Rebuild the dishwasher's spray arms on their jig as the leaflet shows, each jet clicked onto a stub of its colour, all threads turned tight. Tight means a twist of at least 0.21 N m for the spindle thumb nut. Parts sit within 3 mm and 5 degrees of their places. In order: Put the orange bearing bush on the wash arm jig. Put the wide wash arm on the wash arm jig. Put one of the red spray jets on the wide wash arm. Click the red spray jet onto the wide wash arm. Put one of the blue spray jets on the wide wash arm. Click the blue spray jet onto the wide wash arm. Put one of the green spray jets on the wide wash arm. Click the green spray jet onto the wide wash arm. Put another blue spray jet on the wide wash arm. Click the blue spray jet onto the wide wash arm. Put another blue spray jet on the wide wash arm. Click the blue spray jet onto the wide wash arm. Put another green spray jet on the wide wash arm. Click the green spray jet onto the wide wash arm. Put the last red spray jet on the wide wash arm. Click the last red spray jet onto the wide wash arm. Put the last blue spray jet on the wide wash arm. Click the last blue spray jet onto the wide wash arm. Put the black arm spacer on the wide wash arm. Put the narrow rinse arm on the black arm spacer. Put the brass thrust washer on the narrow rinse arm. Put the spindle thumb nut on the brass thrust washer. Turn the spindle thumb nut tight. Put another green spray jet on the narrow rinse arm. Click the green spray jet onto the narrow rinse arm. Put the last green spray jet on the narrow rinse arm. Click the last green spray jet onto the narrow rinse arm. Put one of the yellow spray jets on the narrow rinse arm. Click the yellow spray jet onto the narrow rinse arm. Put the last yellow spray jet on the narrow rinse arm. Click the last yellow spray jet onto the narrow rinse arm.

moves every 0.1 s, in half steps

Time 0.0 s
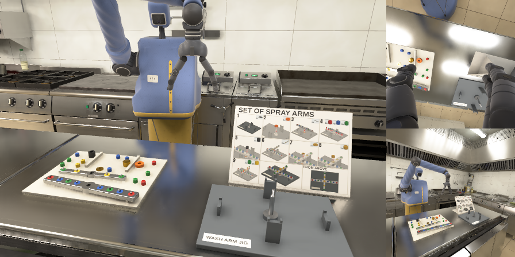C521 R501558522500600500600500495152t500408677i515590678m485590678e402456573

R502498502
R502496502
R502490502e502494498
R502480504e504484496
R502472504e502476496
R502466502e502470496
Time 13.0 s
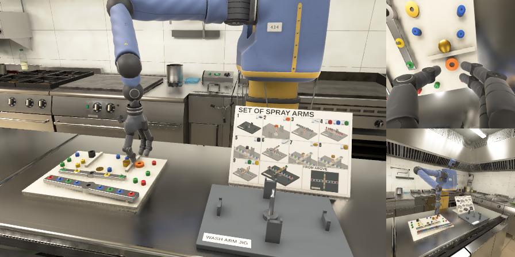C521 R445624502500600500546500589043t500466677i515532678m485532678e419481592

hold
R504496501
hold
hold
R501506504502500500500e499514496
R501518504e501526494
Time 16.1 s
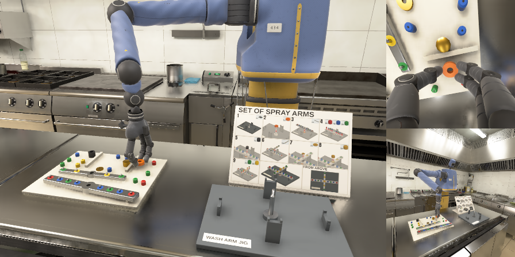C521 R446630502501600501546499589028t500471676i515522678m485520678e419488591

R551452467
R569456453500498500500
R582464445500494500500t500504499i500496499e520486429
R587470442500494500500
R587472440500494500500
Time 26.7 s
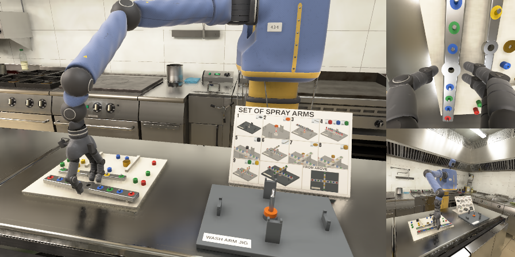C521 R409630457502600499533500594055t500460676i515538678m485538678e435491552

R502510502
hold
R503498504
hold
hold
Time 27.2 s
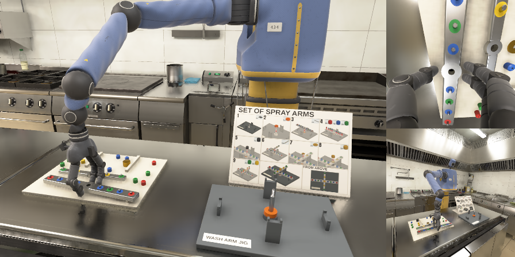C521 R409632457502600499533500594055t500460676i515538678m485538678e435492552

Rt500504500i500495500m500496500
Rt500505500m500495500
Rt500505500i500495500m500495500
Rt500505500i500494500m500495500
Rt500505500i500495500m500495500
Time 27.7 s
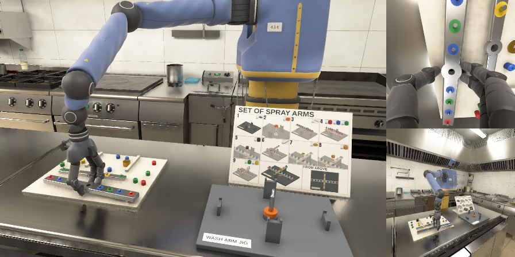C521 R409632457502600499533500594042t500467676i515531678m485532678e435492552

Rt500505500i500495500m500495500
Rt500500501i500499500m500495500
Rt500505499i500495499m500496499
Rt500517495i500487496m500489497
Rt500527489i500479493m500481493
Rt500529488i500478492m500479493
Rt500529488i500476492m500478492
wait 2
Rm500478493
hold
R503492504
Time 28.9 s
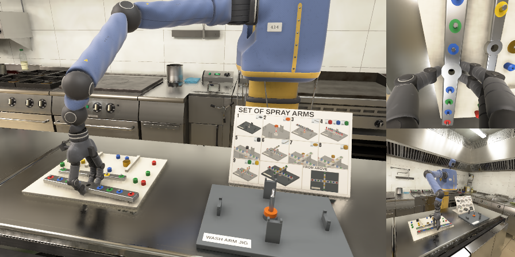C521 R409633457502600499533500594036t500470676i515528678m485528678e435492552

hold
hold
hold
R506484501
R512474500
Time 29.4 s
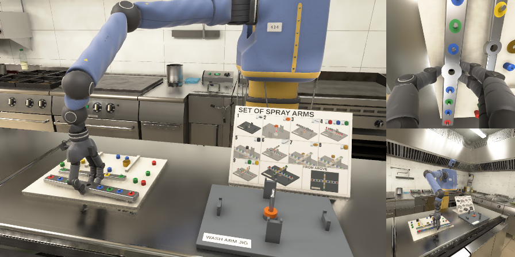C521 R409632457502600499533500594036t500470676i515529678m485528678e435491552

R526466495
R543458492
R566454484500498500500
R586454481e509480482
R598458479502498500500
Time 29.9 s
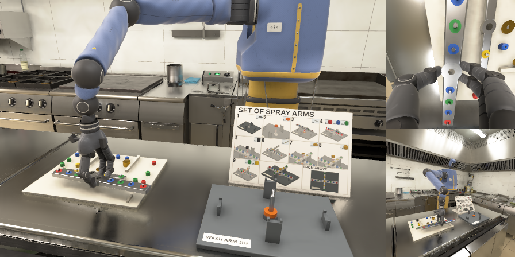C521 R422623454502600499532501595036t500470676i515529678m485528678e434485553

R602460478502496500500
R604462478500496500500
R604464478
R602466478500498500500
R604466478502496500500e527486457
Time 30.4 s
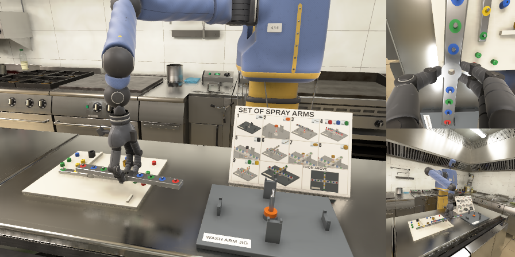C521 R449614448501600499530501595036t500470676i515529678m485528678e437481548

R606468477502496500500e530486454
R605466475e532490454
R606470477500498500500e533498456
R605470475500496500500e534494453
R606476479e538498451
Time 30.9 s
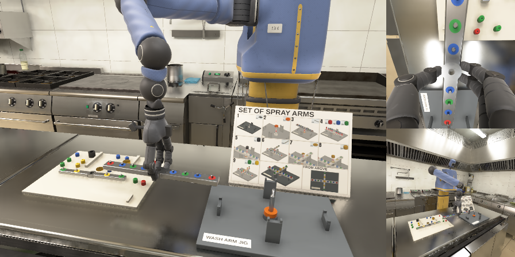C521 R477608441501600500527500596036t500471676i515529678m485528678e445478537

R605472475500496500500e540494450
R606478477e546498447
R605476475500498500500e551498444
R608480477500496500500e551498446
R608484477
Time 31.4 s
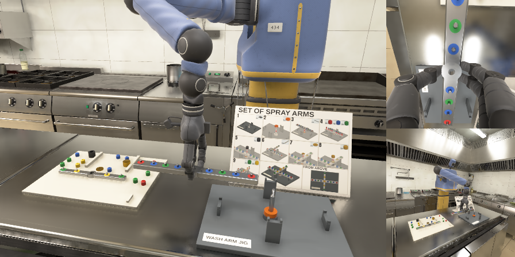C521 R505603434501600500524500597036t500471676i515529678m485528678e456475524

R608484477500496500500
R606484477
R608488477500498500500
R608490477500496500500e570504445
R610490477e577500444
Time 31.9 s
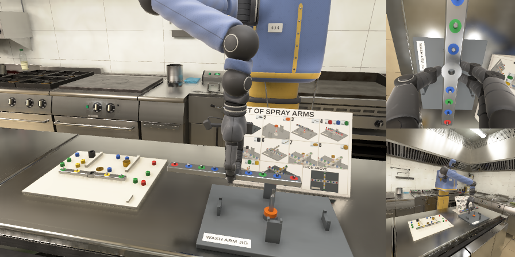C521 R534600428500600500521500598035t500471676i515529678m485528678e473476510

R606490477500498500500
R596494479500498500500
R582496483
R563498487
R545502492
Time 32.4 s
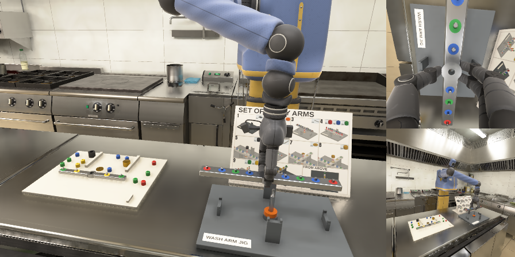C521 R557600422500600500520499598035t500471676i515529678m485528678e489477499

R528504495
R518506499
R508502501
hold
hold
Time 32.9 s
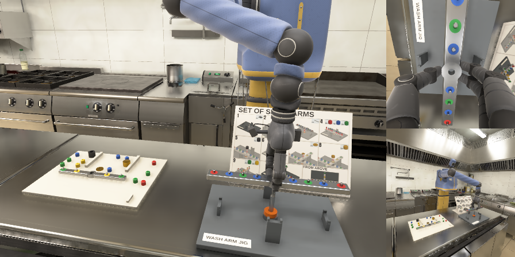C521 R561603421500600500520500598035t500471676i515529678m485528678e492479497

R503494504
hold
hold
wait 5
R502496502
hold
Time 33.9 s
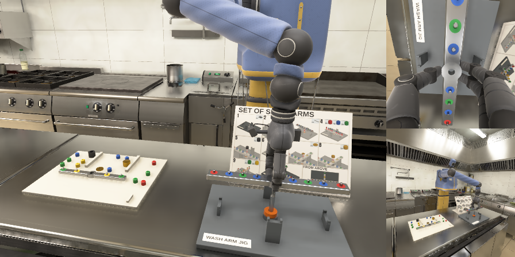C521 R561603421500600500520500598035t500471676i515529678m485528678e492479497

hold
hold
R502504502
R504514499
R504526499
R502532502
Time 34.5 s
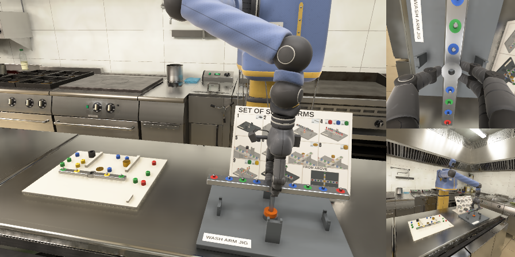C521 R561608421500600500520500598035t500471676i515529678m485528678e493482497

R502540502
R502542502
R503540504
R503540504498498502500
R502532502e515520493
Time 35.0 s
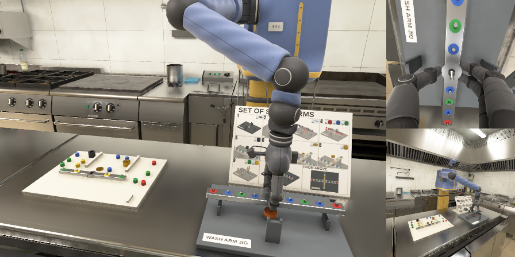C521 R561620421500600500519500598035t500471676i515529678m485529678e495489496

R504526501e510518498
R502516502e510514496
R500512502
R502508502
R503510504
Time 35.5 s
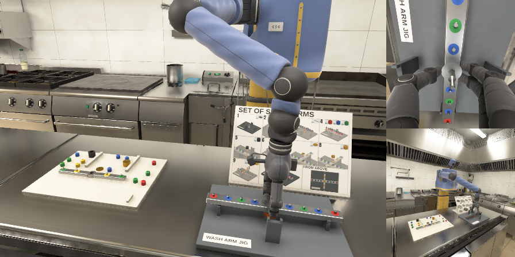C521 R561624421500600500519500598035t500471676i515529678m485529678e497492495

hold
hold
R502498502
R502492502
R502490502500502498500
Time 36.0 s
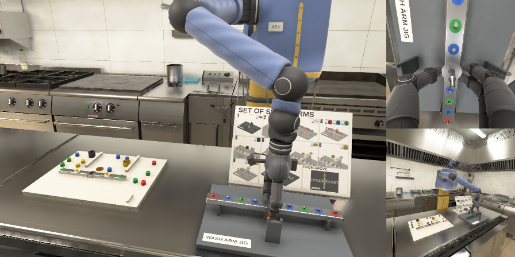C521 R561624421500600500519500598035t500471676i515529678m485529678e497492495

hold
R501492504500502500500t500527490m500476492
hold
R502496502
R504500501
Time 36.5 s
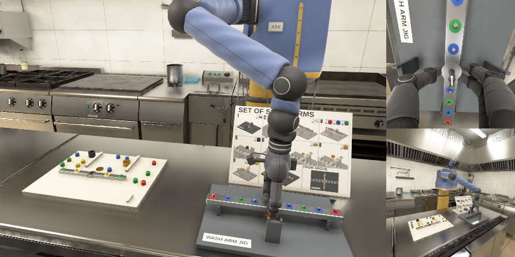C521 R561624421500600500520500598036t500471676i515529678m485528678e496492495

R502502502
R502502502
R502500502
R502500502
hold
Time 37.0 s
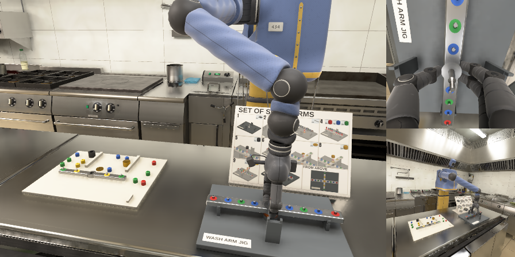C521 R561626421500600500520500598035t500470676i515528678m485528678e497493495

hold
R500502502t500515496i500488497m500488497
R500500502t500501500i500499500m500499500
Rt500499500i500501500m500501500
R499496504t500498500i500503500m500503500
R493484507t500497500i500503500m500503500
R481470509t500492500i500508500m500508500
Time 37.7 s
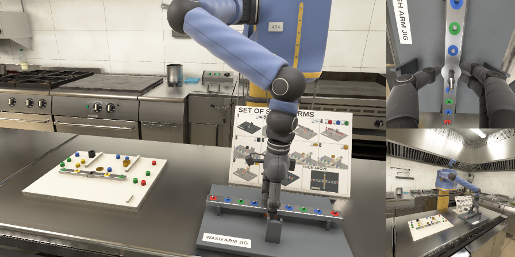C521 R560624421500600500520500598043t500466677i515532678m485532678e496492496

R461460519500504500500t500492500
R438460531500508500500t500495500
R419464539500516500500
R410470542500522500500e424482544
R406480543502524500500
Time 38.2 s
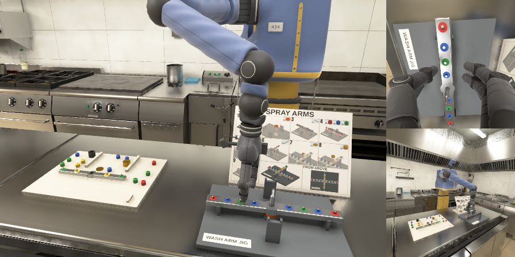C521 R540615430500600499533501594056t500460677i515539679m485538678e478486506

R406486543502524500500
R406492543500524500500
R406498543500522500500
R404502545502524502500
R404504543502524502500
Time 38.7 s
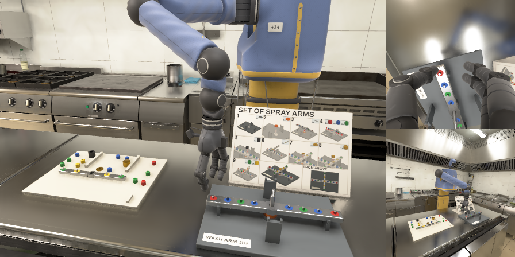C521 R513615441500600500553500585056t500460677i515539679m485539678e458486522

R404508543500524500500e443502559
R404510545500524500500
R406510545500524500500
R406510543500524502500
R406512543500524502500
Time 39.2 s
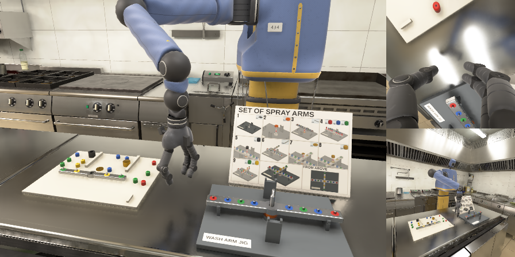C521 R487618452500600500571500571056t500460677i515539679m485539678e443487539

R408514543500522500500e461508556
R406514543500524500500
R408512541500522502500
R417514539500516502500
R429514533500512500500
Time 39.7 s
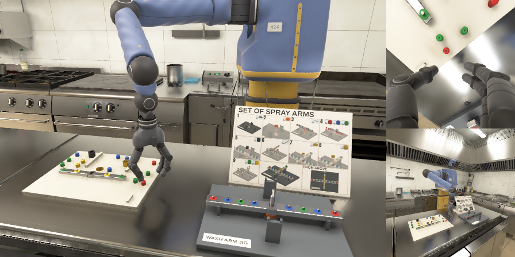C521 R463623463500600500583500556056t500460677i515539679m485539678e433489555

R448514525
R467512518e494506511
R482512511e499502504
R491510506
hold
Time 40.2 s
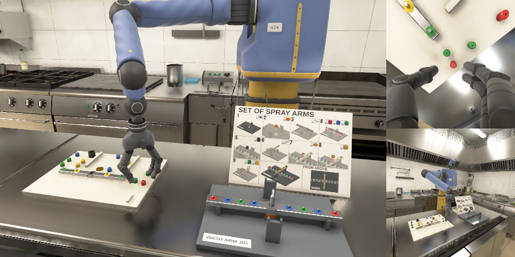C521 R455627466500600500584500555056t500460677i515539679m485539678e431490559

R500498502
hold
hold
hold
hold
hold
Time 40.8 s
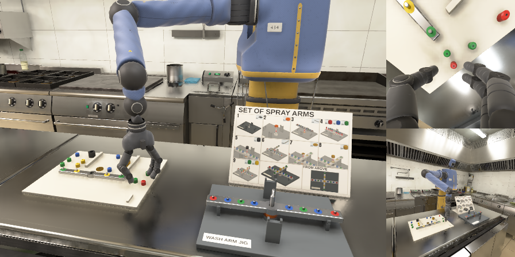C521 R455627466500600500584500555056t500460677i515539679m485539678e430490560

hold
hold
R503504508t500508500i500491500m500491500
R504512511t500512500i500487500m500488500
R504518511t500512500i500487500m500488500
R505518505t500503499i500497499m500497499
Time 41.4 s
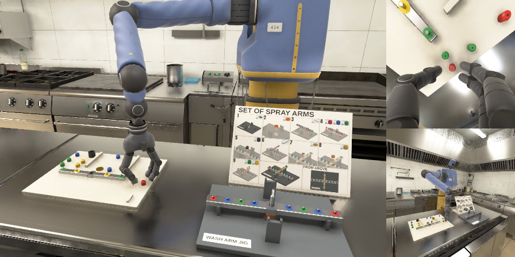C521 R455630468500600500584500555035t500471677i515528679m485528678e430491560

R504516501t500512496i500490497m500490497
R502512502t500502499i500498499m500498499
Rt500511497i500490498m500491498
Rt500498502i500500501m500500501
R502496502t500504500i500497500m500497500
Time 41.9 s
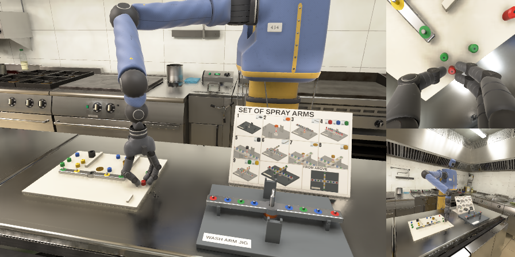C521 R455633468500600500584500555018t500480674i515519677m485520676e431493559

Rt500512496i500490497m500490497
Rt500499501i500501501m500501501
Rt500497503i500501502m500502502
Rt500494503i500504502m500505502
Rt500499501i500500501m500501501
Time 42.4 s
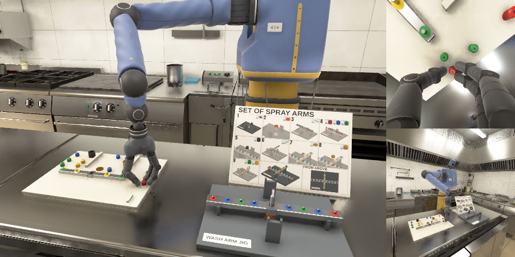C521 R455633468500600500584500555017t500480676i515519678m485520678e431493559

Rt500501500i500499500m500499500
Rt500501500
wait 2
R504488501t500501500m500499500
R508476501i500499500
R522464496
R539456493i500499500
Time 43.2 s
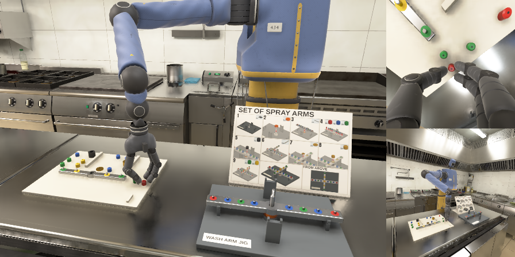C521 R457629467500600500584500555014t500482676i515517678m485519678e430492560

R547462490500498500500t500504500i500495500m500496500
R529480493
R512494500i500496500m500496500
Rt500499500i500499500m500501500
Rt500501500i500499500m500499500
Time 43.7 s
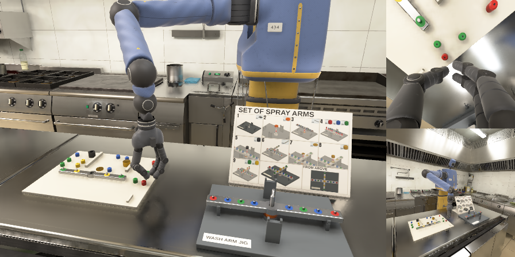C521 R463625466500600500583500556006t500485676i515513678m485515678e431490558

R492498503t500499500i500501500m500501500
R483502507t500496500i500505500m500503500
R477504510t500492500i500509500m500507500
R479504508t500492500i500508500
R485502505
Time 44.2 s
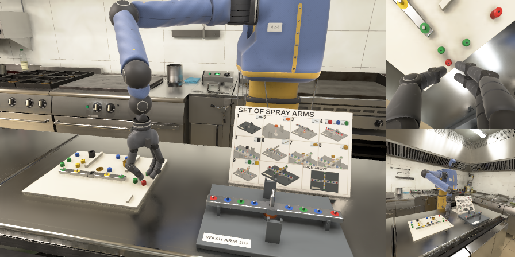C521 R458626467501600500583500556019t500478676i515520678m485520678e430491560

R489500504
R493498505i500501500
hold
hold
hold
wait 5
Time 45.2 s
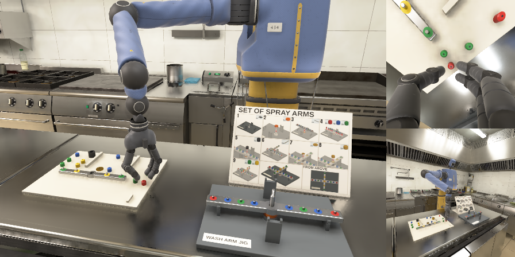C521 R456627468500600500583500556024t500476676i515522678m485522678e430491561

R500506500
R496514501
R498518502
R501518504
R503516504
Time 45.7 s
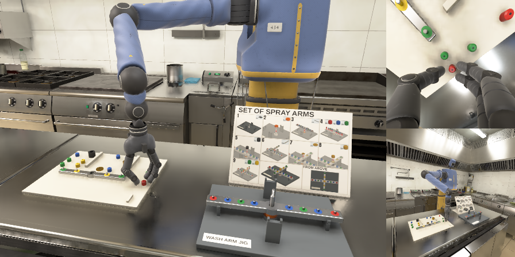C521 R455632468500600500583500556024t500476676i515522678m485522678e430493560

R502510502
R502504502
R502498502
R502496502
hold
Rt500503500i500496500m500497500
Ri500495500m500496500
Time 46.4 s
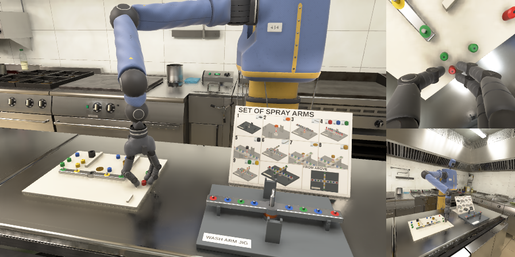C521 R455633467500600500583500556022t500477676i515521678m485522678e431494560

Rt500504500i500495500m500496500
Rt500504500i500495500m500496500
Ri500495500m500496500
Rt500503501i500495500m500496500
Rt500504501i500497500m500496500
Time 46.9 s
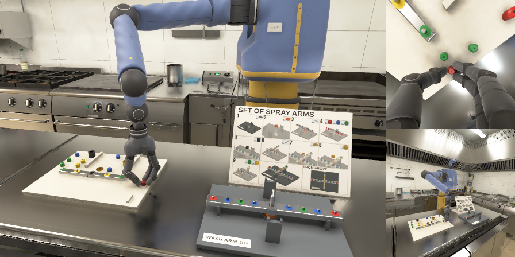C521 R455633467500600500583500556011t500482676i515514678m485516678e431494560

Rt500504500
Rt500501499i500498499m500500499
hold
hold
Rt500502499i500497499m500499500
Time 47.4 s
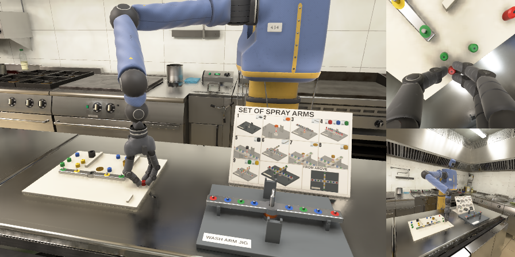C521 R455633467500600500583500556008t500483676i515513678m485514677e431494560

hold
hold
R506488501
R512478500
R528470495
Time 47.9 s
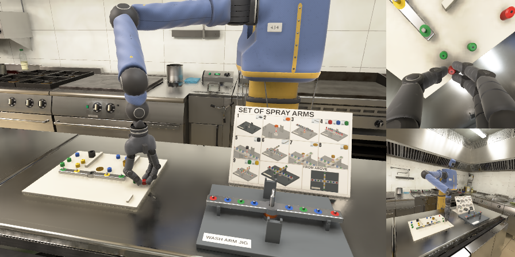C521 R456631467500600500583500556008t500483676i515512678m485514677e430493560

R547466490e510488478
R572466483500494502500e518486464
R590470478500488502500e523492457
R601472476500484500500e528496450
R603476476502484500500e533500445
